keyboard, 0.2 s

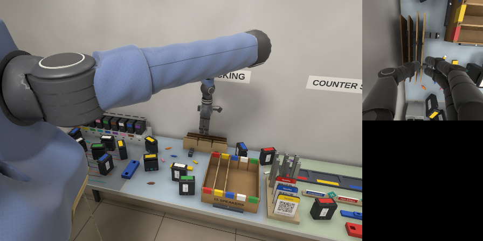R 132 755 1146, -1 100 0, -27 0 -96, 9, tips 0 -17 177, 15 15 178, -15 15 178. Base. Camera 923, -1 51 86, 100 1 0

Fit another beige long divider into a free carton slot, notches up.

> f24 x1
